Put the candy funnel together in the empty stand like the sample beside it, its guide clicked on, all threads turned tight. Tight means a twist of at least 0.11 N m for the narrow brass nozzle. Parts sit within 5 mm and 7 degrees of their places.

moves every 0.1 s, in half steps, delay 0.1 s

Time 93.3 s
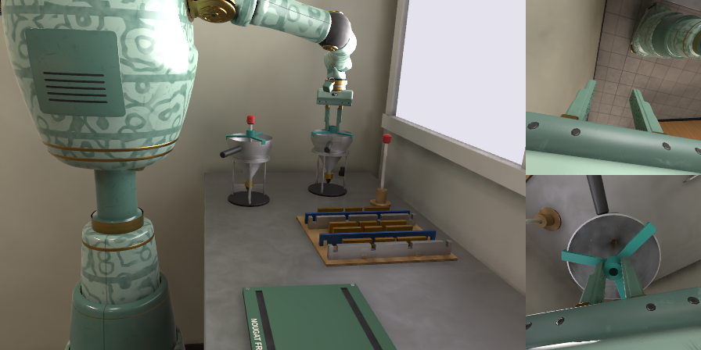C516 R559567617498600497402499521023e545492550 L369513616500600500513500401050e306481590

hold
hold
R500498500
R500502500500500500523
hold
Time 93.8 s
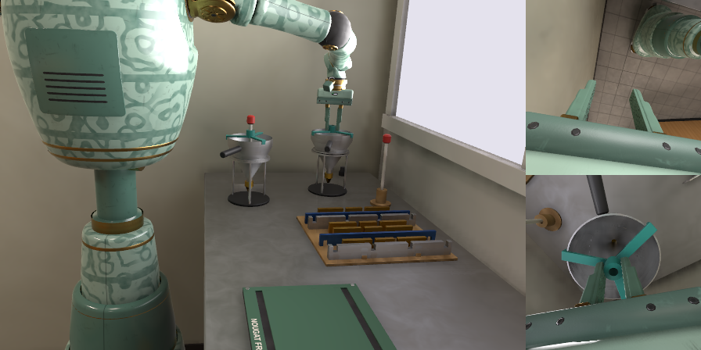C516 R560567617498600497402499522026e545492550 L369513616500600500513500401050e306481590

hold
hold
R498496499
R498480499
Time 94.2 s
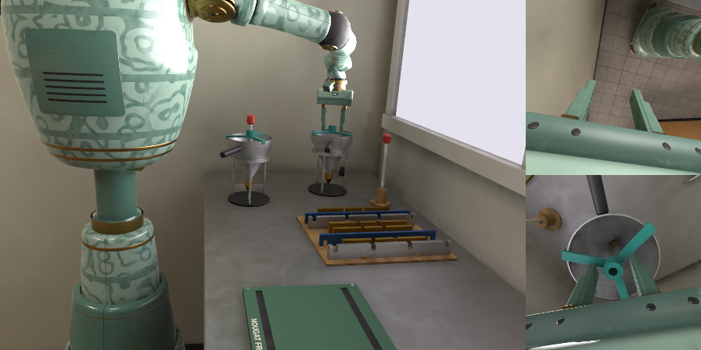C516 R559567617498600497402499521046e545492550 L369513616500600500513500401050e306481590

R501462498500498500500
R505450496500492500500
R509450491499482502500
R521464482499462502500
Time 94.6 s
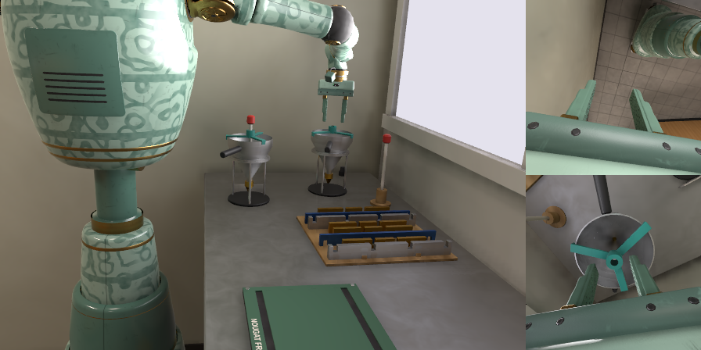C516 R560557616499600497401499514046e547487548 L369513616500600500513500401050e306481590

R537482470502446501500
R549492461502438501500
R559496455501434503500
R565498452501434503500
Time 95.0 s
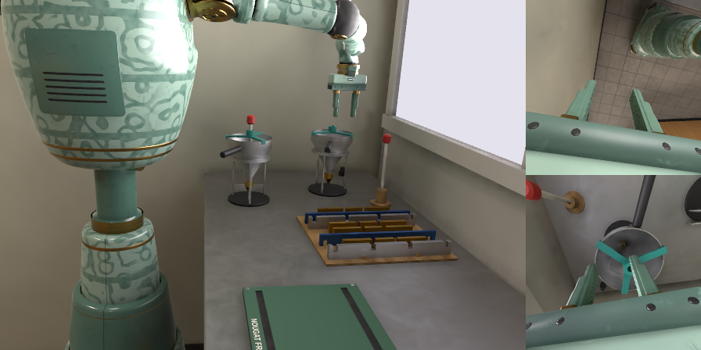C516 R569554609499600498403499475046e549485543 L369513616500600500513500401050e306481590

R567498448502436501500
R568498446502436501500
R568498446502434501500
R563500452502434501500
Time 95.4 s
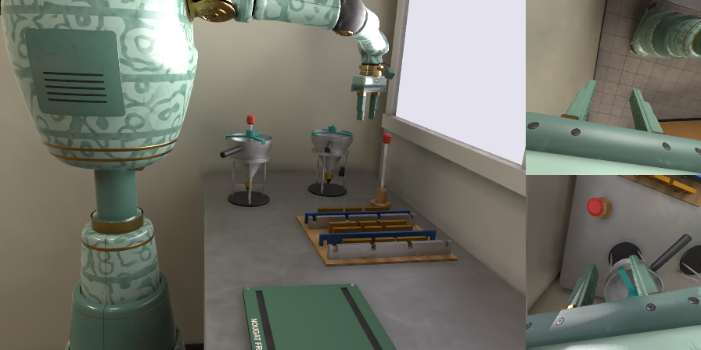C516 R586554596499600499431499427046e551483535 L369513616500600500513500401050e306481590

R555502457500436500500
R544504465500444500500
R531504476500452500500
R519502486501464498500
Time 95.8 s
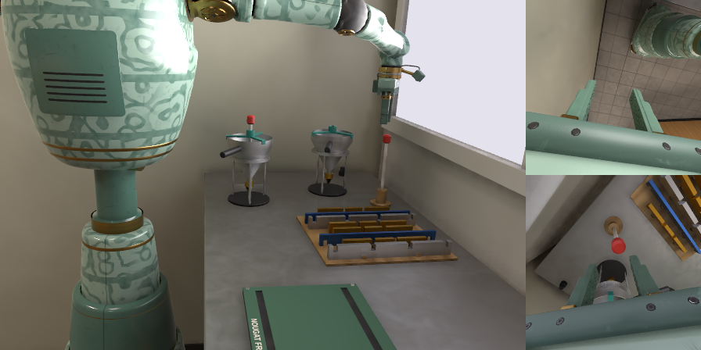C516 R596555589499600500468499405046e551483535 L369513616500600500513500401050e306481590

R512502491501476498500
R506500494500488500500
hold
hold
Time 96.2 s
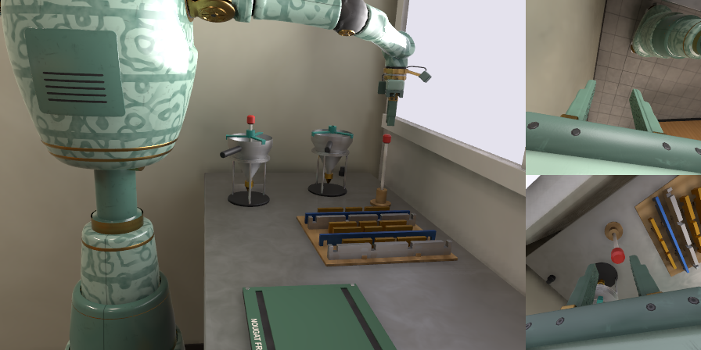C516 R598556587500600500479500402046e551483534 L369513616500600500513500401050e306481590

R493516496503500499500
R487536491504500497500
R491546491504500497500
R498548495
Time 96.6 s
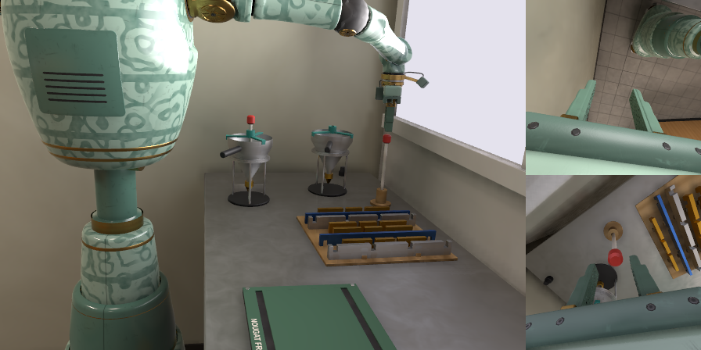C516 R596562586501600502479502402046e551484532 L369513616500600500513500401050e306481590

R500542500
R499530502
R500514500
hold
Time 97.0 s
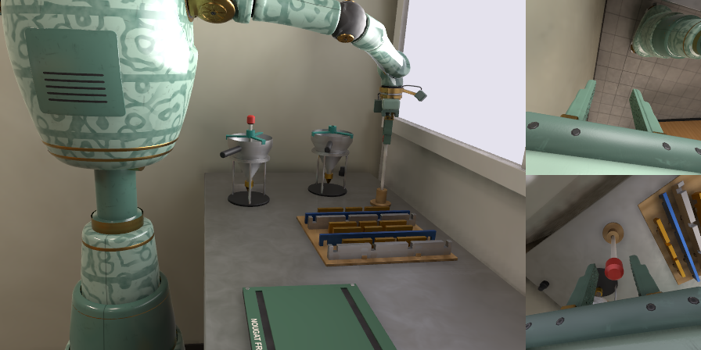C516 R596569586501600502479502402046e550487535 L369513616500600500513500401050e306481590

hold
R498500499501500498460
R500500500501500498460
R500500500500500500465
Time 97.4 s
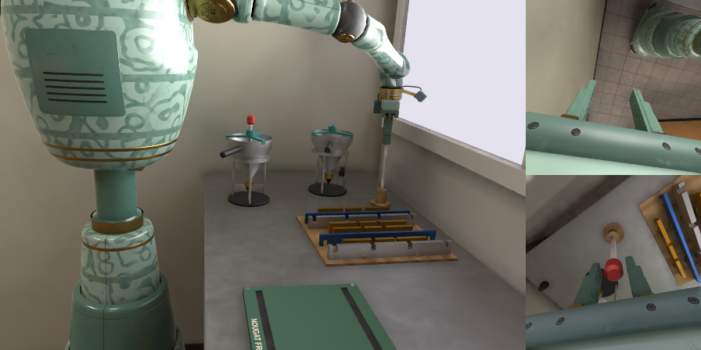C516 R596569586502600503479503402023e551487534 L369513616500600500513500401050e306481590

hold
hold
hold
R499478497
R499454497
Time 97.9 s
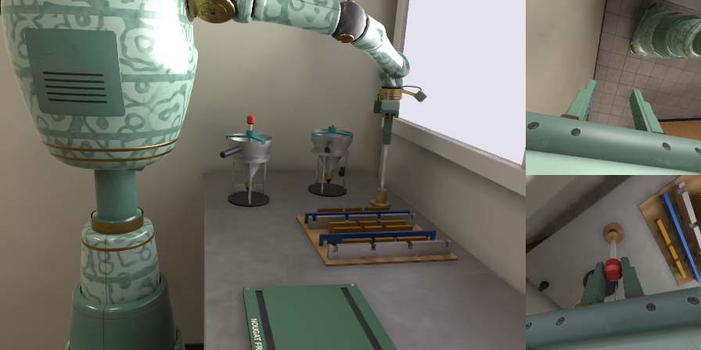C516 R596568586502600502479503402022e551486533 L369513616500600500513500401050e306481590

R498432499
R496420500
R493410501
R491404504
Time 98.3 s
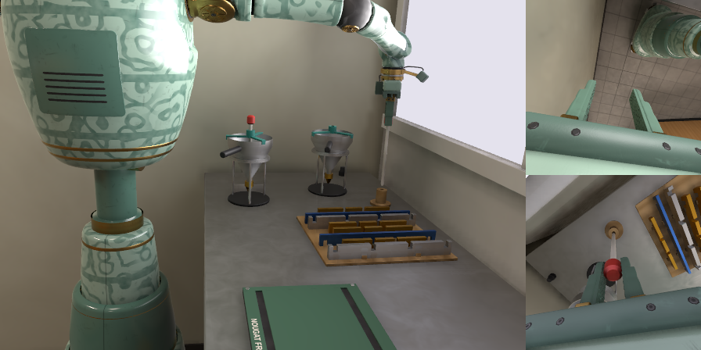C516 R596553586502600503479503402022e552481529 L369513616500600500513500401050e306481590

R491400509499502502500
R488398509
R483398514
R479400518
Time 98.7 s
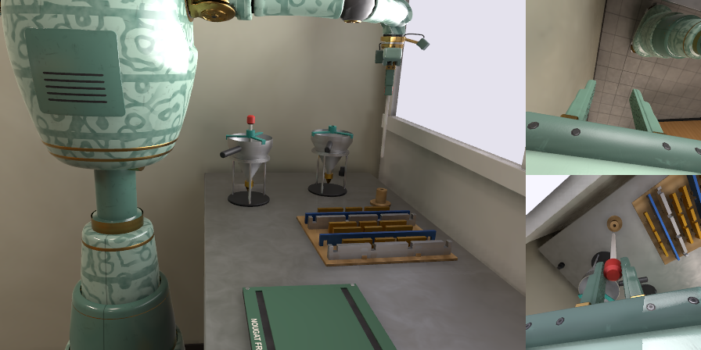C516 R593528588502600502479503402022e552475526 L369513616500600500513500401050e306481590

R472404526
R460416535
R442448551497500501500
R429476563
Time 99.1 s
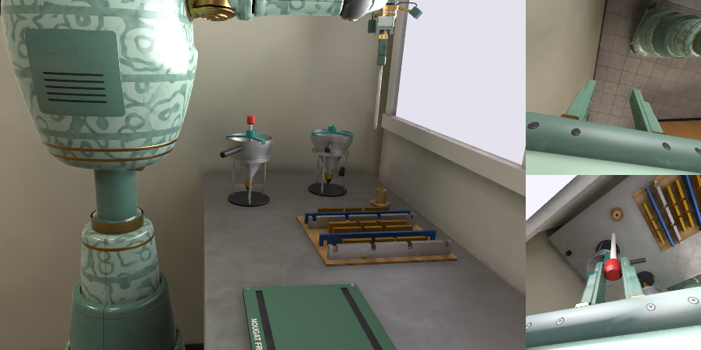C516 R586511594502600502478503402022e552474530 L369513616500600500513500401050e306481590

R421494568e493500546
R421500568499500502500e491498545
R427502562
R433502555
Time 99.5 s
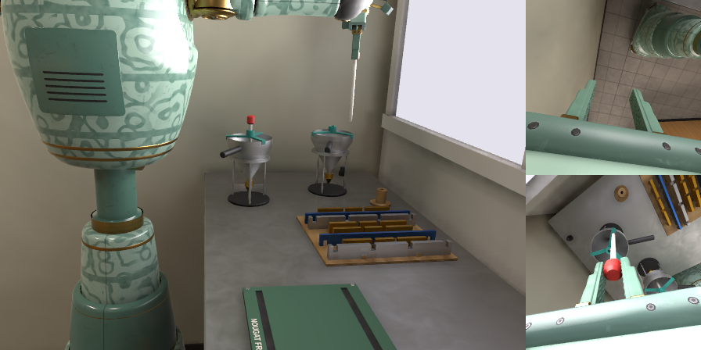C516 R568510611501600500478501402022e549474543 L369513616500600500513500401050e306481590

R450504541499500502500
R467506527
R484504512
R496500503
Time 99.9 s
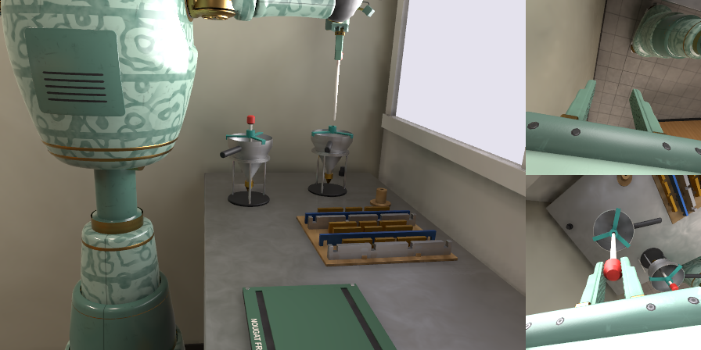C516 R560511618500600500478500402022e548475548 L369513616500600500513500401050e306481590

hold
hold
R500510496502500501500
R500520491
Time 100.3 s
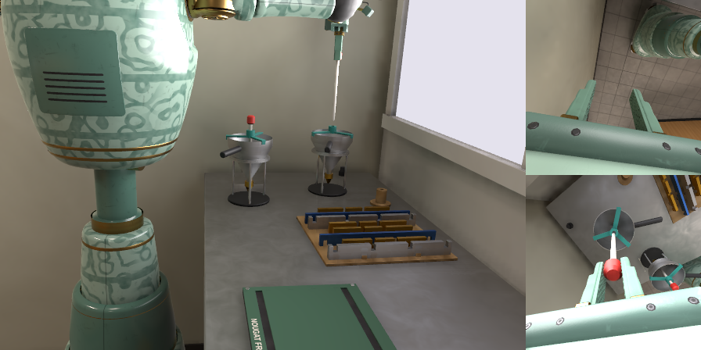C516 R560512618500600500478500402022e548475548 L369513616500600500513500401050e306481590

R502522492
R499518497
R500516500
R500514500
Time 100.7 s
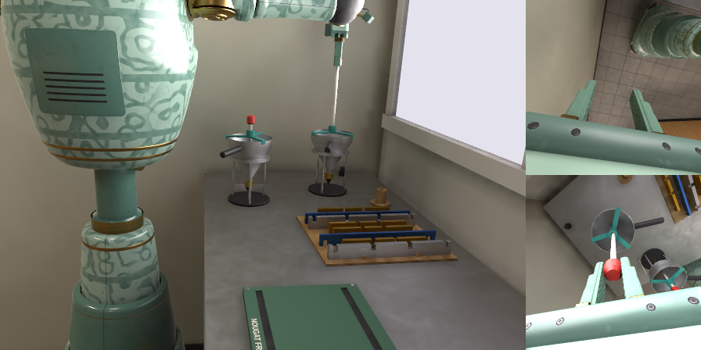C516 R560516617500600501478501402022e548477546 L369513616500600500513500401050e306481590

hold
hold
hold
hold
R498520499
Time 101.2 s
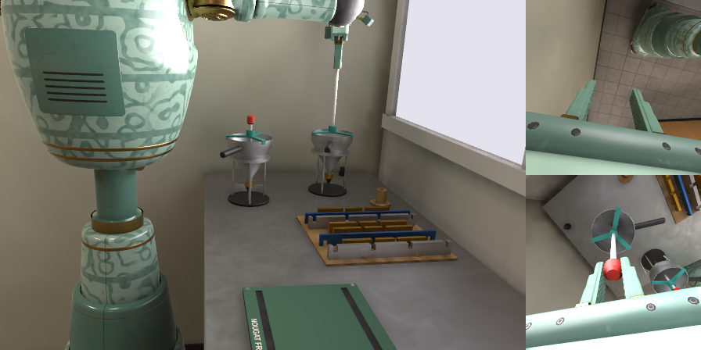C516 R560517617500600501478501402022e548477546 L369513616500600500513500401050e306481590

R498542499
R500560500
R500568500
R500572500
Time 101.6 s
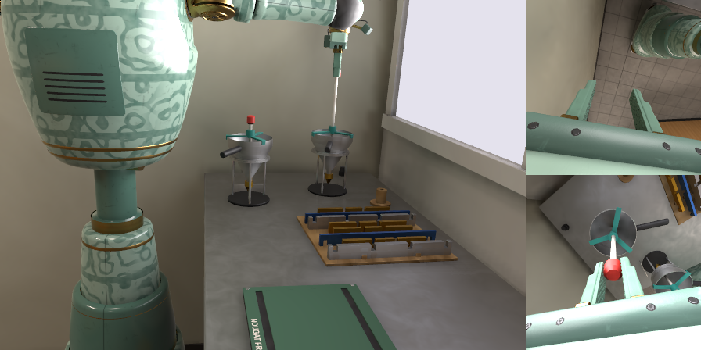C516 R560528617500600500478500402022e548482545 L369513616500600500513500401050e306481590

R500572500503498499500
R498572499
R498572499
R500564500500500500500
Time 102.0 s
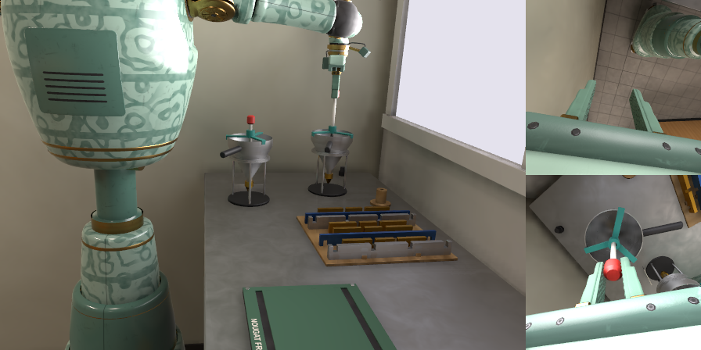C516 R559545617500600501479501402022e548487544 L369513616500600500513500401050e306481590

R500552500
R500538500
R498526499
R498520499
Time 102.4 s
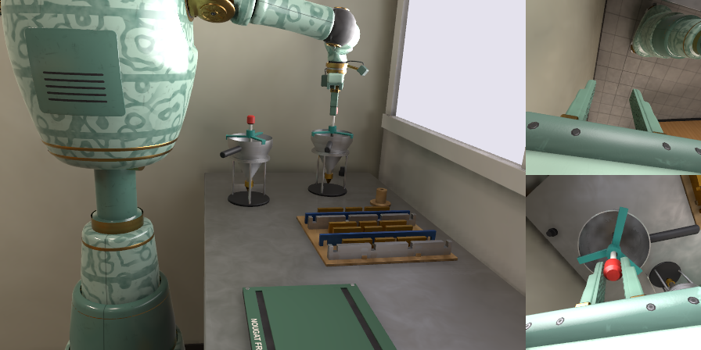C516 R560556617500600501479501402022e547490545 L369513616500600500513500401050e306481590

R500516500
R500508500
hold
hold
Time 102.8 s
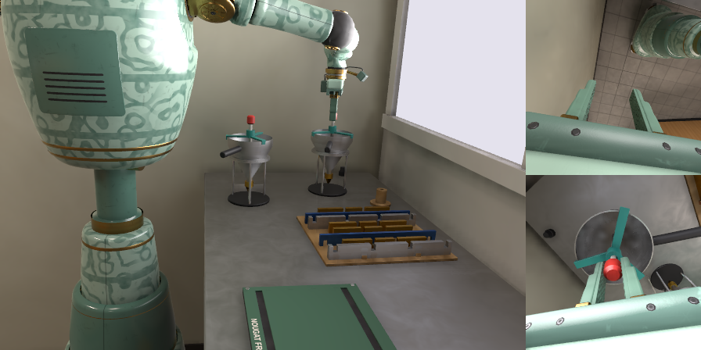C516 R559559617500600501479501402022e547491546 L369513616500600500513500401050e306481590

hold
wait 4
R500498500500500500528
hold
hold
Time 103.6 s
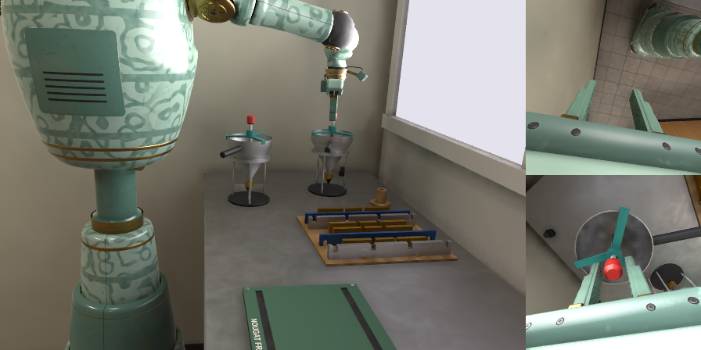C516 R559558617500600501479501402048e547491546 L369513616500600500513500401050e306481590

hold
R499490497
R499470497
R500450500
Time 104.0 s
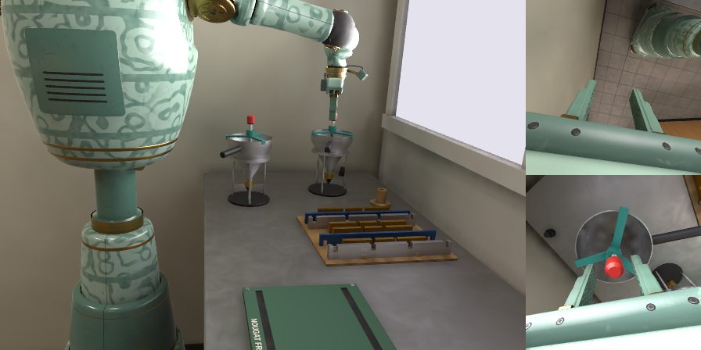C516 R559557617500600501479501402050e547491546 L369513616500600500513500401050e306481590

R498434499
R498426499
R500428500
R500438500
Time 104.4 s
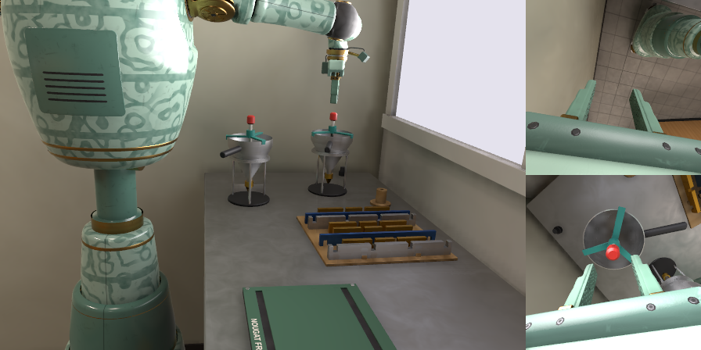C516 R559542617500600501479501402050e548486544 L369513616500600500513500401050e306481590

R500454500
R500472500
hold
hold
